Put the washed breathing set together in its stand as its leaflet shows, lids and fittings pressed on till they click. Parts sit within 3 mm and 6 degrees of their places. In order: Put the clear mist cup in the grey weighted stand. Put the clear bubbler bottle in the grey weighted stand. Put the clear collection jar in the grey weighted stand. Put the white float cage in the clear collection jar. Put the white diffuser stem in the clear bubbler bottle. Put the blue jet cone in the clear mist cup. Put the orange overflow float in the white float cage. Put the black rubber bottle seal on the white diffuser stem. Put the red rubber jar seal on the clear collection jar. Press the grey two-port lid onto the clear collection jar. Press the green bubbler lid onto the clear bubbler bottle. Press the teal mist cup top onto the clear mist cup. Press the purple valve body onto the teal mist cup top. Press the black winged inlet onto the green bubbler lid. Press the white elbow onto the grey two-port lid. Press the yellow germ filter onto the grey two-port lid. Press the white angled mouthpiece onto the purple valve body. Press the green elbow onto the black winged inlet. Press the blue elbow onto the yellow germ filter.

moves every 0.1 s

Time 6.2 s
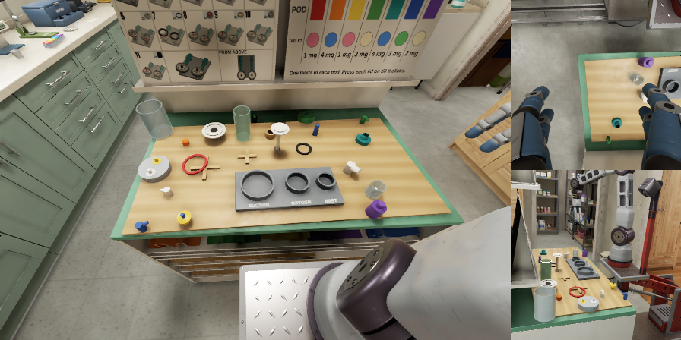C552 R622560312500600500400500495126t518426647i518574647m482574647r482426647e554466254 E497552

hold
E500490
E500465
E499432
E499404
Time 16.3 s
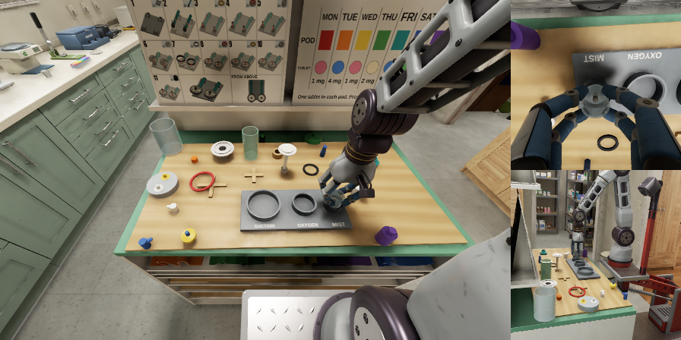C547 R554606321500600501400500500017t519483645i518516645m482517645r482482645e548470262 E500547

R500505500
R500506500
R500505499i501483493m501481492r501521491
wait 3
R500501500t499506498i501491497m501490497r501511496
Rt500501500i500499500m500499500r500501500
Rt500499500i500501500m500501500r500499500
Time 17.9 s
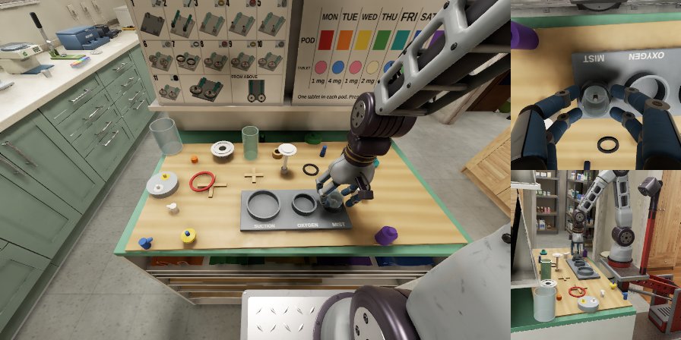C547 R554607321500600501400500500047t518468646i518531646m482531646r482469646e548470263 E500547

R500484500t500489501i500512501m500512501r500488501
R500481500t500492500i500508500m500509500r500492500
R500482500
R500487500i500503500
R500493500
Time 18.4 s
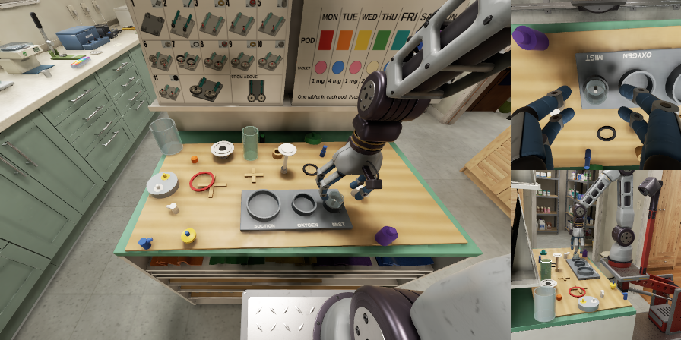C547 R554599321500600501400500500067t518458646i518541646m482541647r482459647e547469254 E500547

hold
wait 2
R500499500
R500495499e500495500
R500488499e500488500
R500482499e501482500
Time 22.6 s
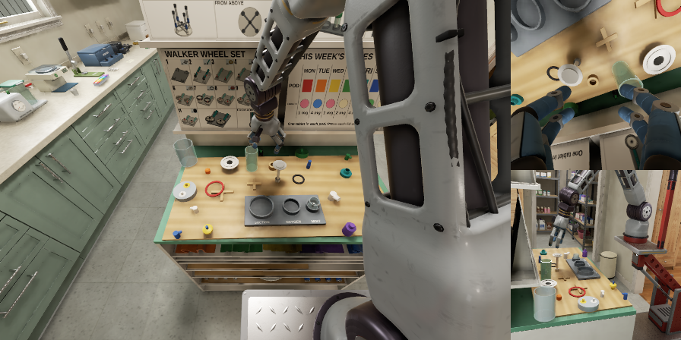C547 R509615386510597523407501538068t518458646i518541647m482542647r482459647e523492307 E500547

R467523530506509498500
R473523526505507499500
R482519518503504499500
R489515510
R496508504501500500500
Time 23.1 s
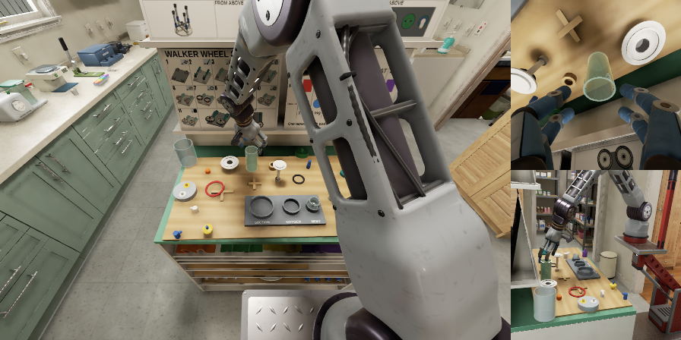C547 R494627400517594529413500550068t518458646i518541647m482542647r482459647e513505317 E500547

R499503501
hold
hold
R500504500
R499509500
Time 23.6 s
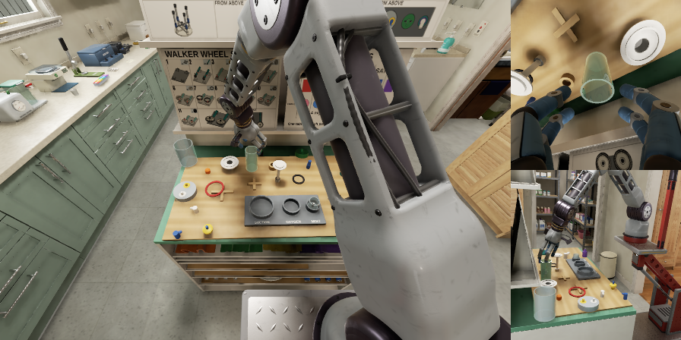C547 R494628400517594530413500550068t518458646i518541647m482542647r482459647e512506318 E500547

R498516500
R498519500
R499518500
R500514500
R500510500
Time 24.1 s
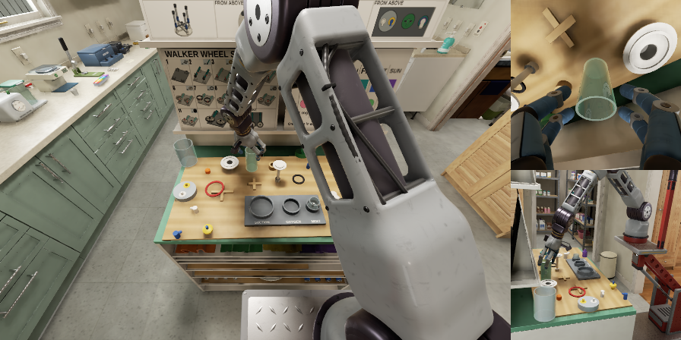C547 R493637400517594530413500550068t518458646i518541647m482542647r482459647e511511321 E500547

R500507500
R500503500
R500501500
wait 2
Rt500502500i500498500m500498500r500502500
Rt500505500i500495500m500495500r500505500
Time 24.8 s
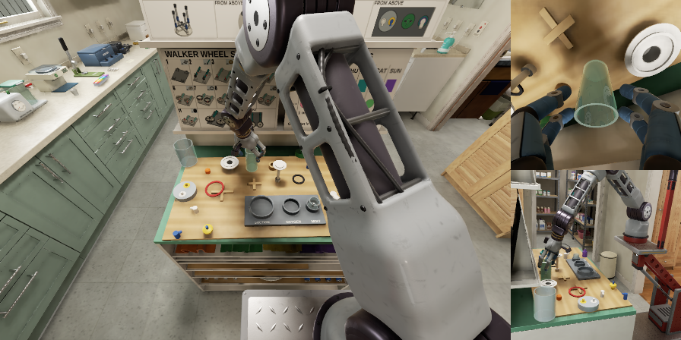C547 R493639400517594530413500550066t518459646i518541647m482541647r482459647e510512322 E500547

Rt500509500i500491500m500491500r500509500
Rt500510500i500489500m500489500r500511500
Rt500501500i500498500m500498500r500502500
Rt500507499i500490498m500490498r500510498
Rt500501500i500498500m500499500r500502500
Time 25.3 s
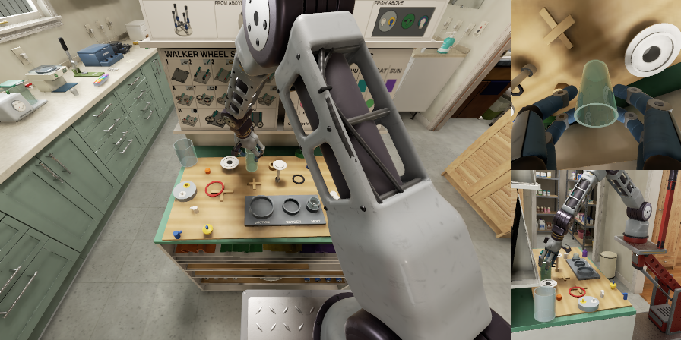C547 R493639400517594530413500550045t518469646i518530646m482530646r482470646e510512322 E500547

Rt500504500i500496500m500496500r500504500
Rt500504500i500494499m500493499r500507499
Rt500513497i500480495m500480495r500520495
Rt500521493i500469489m500469489r500532488
Rt500522492i500468488m500468488r500533487
Rt500520493i500471489m500470489r500532488
Rt499518494i500473490m500472490r500529490
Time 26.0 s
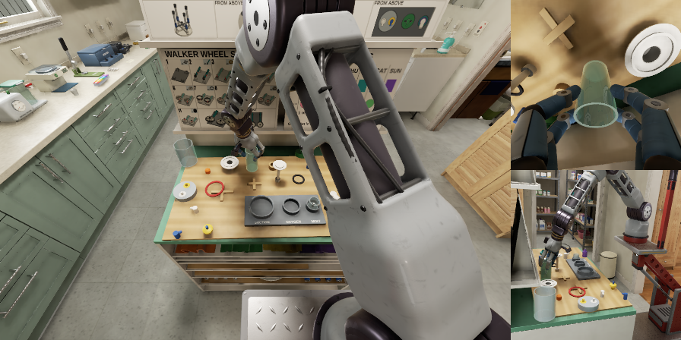C547 R493639400517594530413500549038t519473646i518527646m482527646r482472646e510512322 E500547

Rt499517494i500474490m500473490r500528490
Rt499516495i500475491m500474491r500527491
Rm500475491
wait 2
R500492499
R501483495500501500500
R506477481500504500500
R511476467500507500500
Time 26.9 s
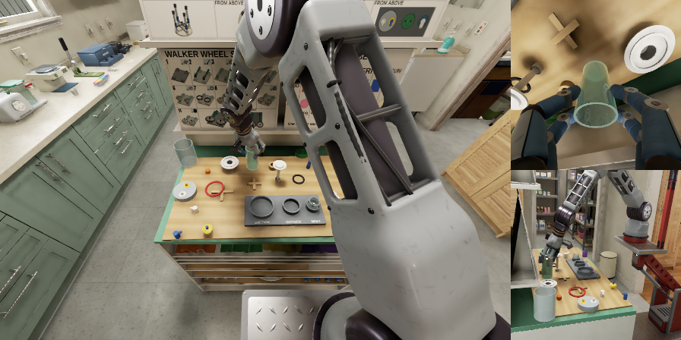C547 R494634398517594530414500551039t519473646i518527646m482528646r482471646e512507318 E500547

R514477454500513500500
R517482447499518500500
R520487444499520500500
R522490444499521500500
R524491445499521500500
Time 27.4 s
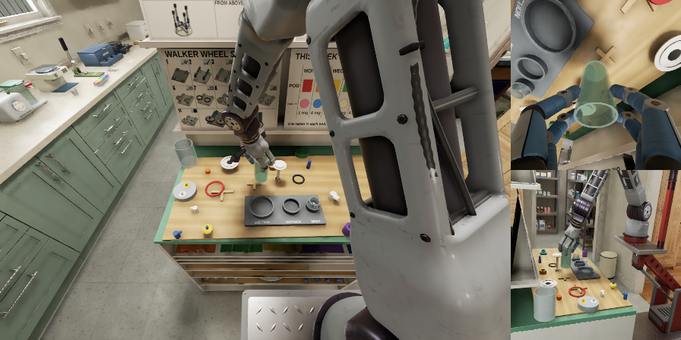C547 R504624369525594523434499575039t519473646i518527646m482528646r482471646e516491302 E500547

R527493447499521500500
R532495449499521500500
R538497455499521500500
R543501469499518501500
R543507484499514500500
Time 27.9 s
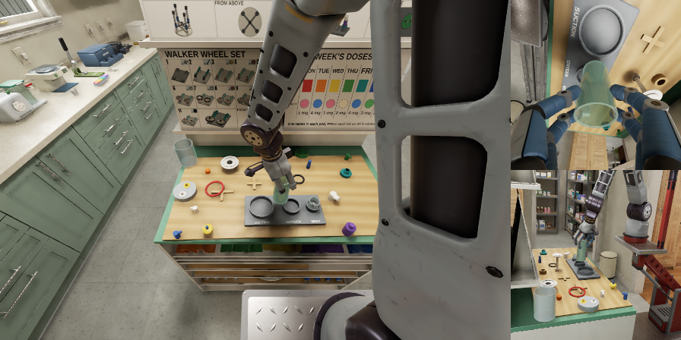C547 R523622345530595512466499594039t519473646i518527646m482528646r482472646e524482292 E500547

R532511495499509500500
R519512501
R509507502500501500500
R502502501
hold
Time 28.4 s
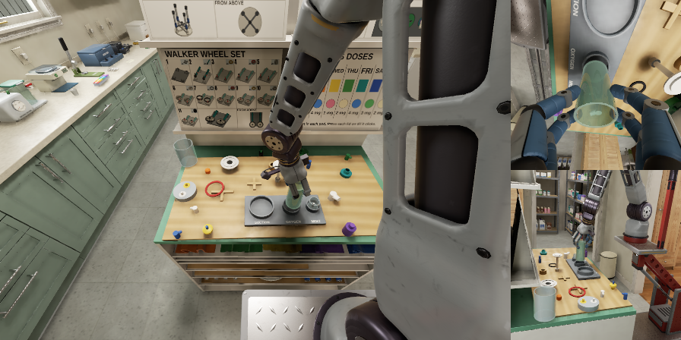C547 R533626344530595509474499596039t519473646i518527646m482528646r482472646e528483296 E500547

R500500501500500499500
R500500500
hold
hold
R500502500
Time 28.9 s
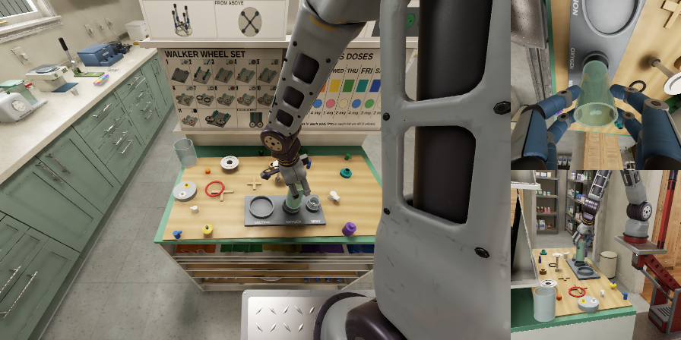C547 R533626344531595509474499596039t519473646i518527646m482528646r482472646e528484296 E500547

R499504501500500501500
R499505501
R499505501
R499505500
R500505500
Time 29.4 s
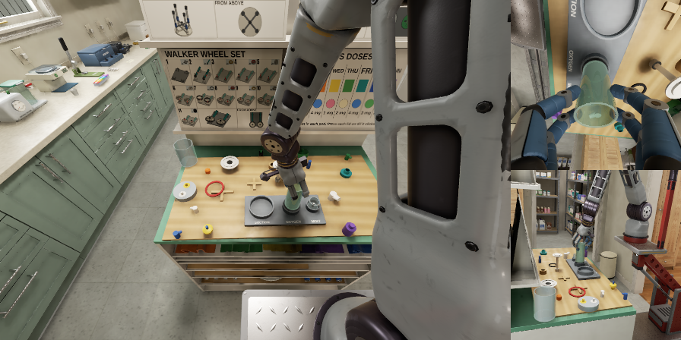C547 R532629345530595509474499596039t519473646i518527646m482528646r482472646e527485298 E500547

R500505500
R500505500t499515495m501475491r501526491
R500505500
R500505500
R500505500t500516495i501475491m501474491r501527491
